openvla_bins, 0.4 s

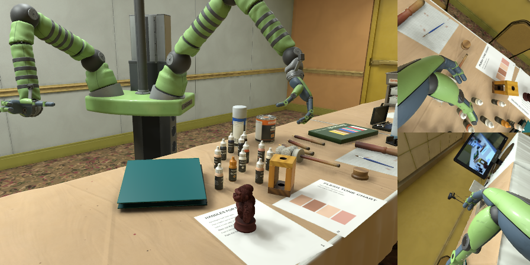R -562 -91 1047, 81 5 -59, -59 12 -80, 118, tips 15 -28 141, 23 110 144, 6 110 144. L 330 -74 1128, -57 73 -37, -80 -60 5, 81, tips 15 7 144, 23 -89 144, 7 -89 144. Camera 424, 0 -96 -27

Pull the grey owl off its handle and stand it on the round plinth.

128 128 128 128 128 128 255 128 128 128 128 128 128 128 128 128 151 155 123 150 103 80 178 128 128 128 128 128 128 128 128 128
